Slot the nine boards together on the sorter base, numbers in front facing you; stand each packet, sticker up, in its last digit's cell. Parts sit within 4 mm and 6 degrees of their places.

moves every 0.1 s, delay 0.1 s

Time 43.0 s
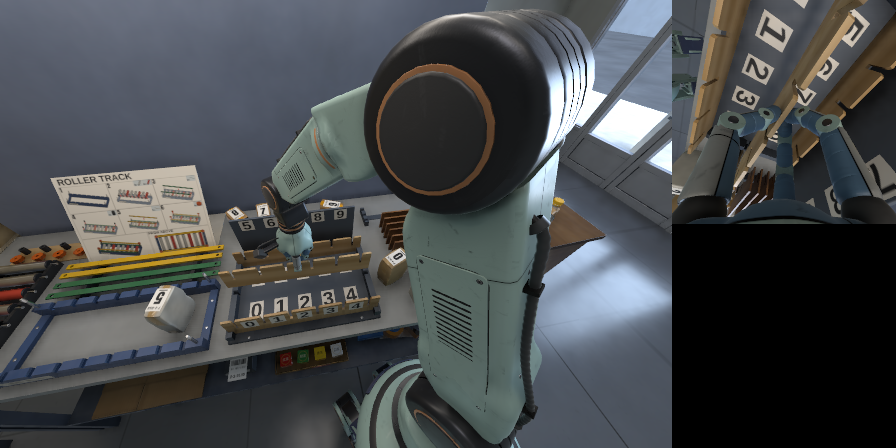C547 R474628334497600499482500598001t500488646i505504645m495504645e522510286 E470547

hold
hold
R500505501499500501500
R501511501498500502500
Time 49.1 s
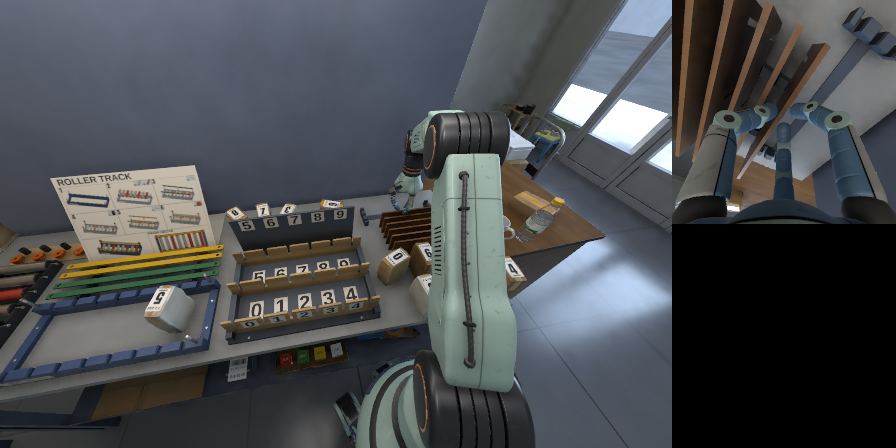C547 R563640404502600492482508598019t500483647i515509647m485509647e550540332 E470547

R500506500
R500502500
hold
hold
Rt500506500i496497500m505497500
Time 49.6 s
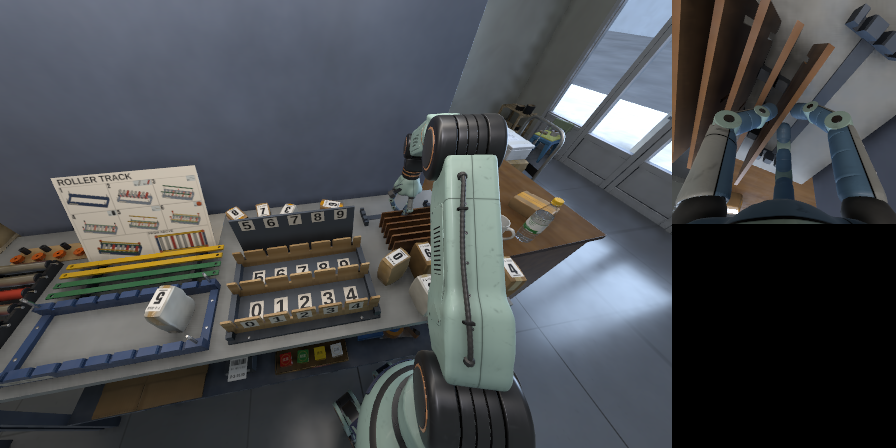C547 R563642404502600493482508598019t500483647i515509647m485509647e550541333 E470547

hold
Rt500506500i495497500m505497500
Rt500501499i495497499m506497499
Ri500500499m506496499
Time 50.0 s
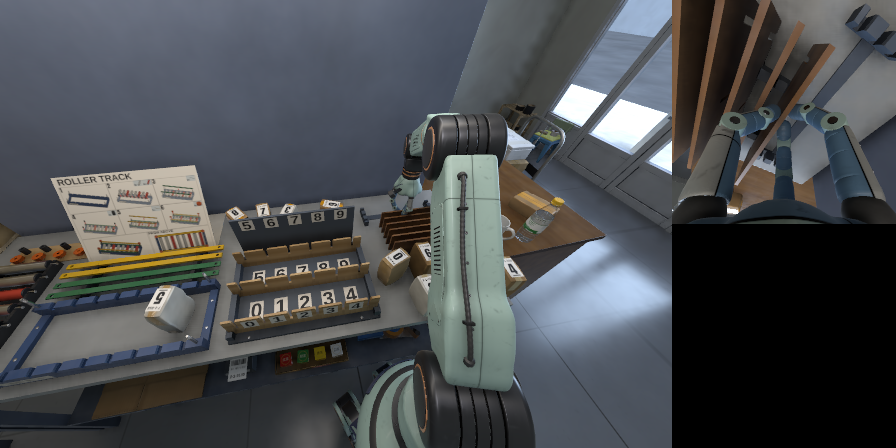C547 R563642404502600493482508598011t500487648i512507647m488507648e550541332 E470547

Rm506496499
Rm506496499
Rt500511495i488493494m512493492
Rt500520489i477486485m521486482
